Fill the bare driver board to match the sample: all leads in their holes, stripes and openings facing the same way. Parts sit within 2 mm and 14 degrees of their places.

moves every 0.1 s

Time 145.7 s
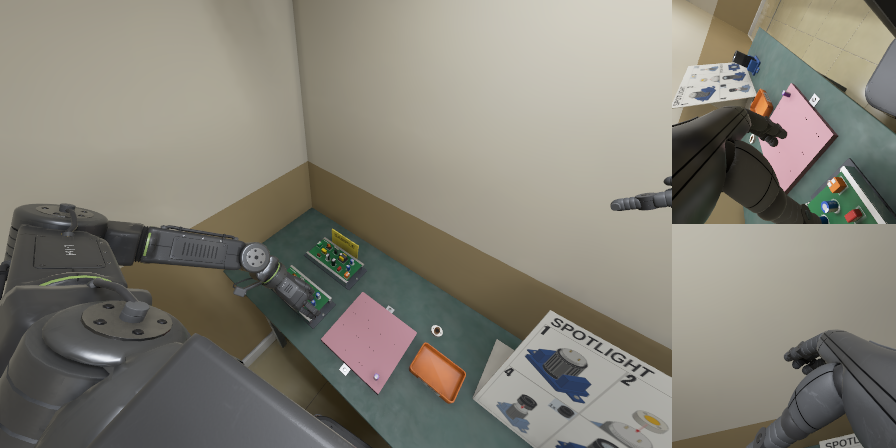C546 R588543305472568568593501537080t513490603i518589604m503590605r489590602l476588586e619520203 L478655326521595525423500564078t512506604i520415606m506415605r492466555l482467550e399568308

done
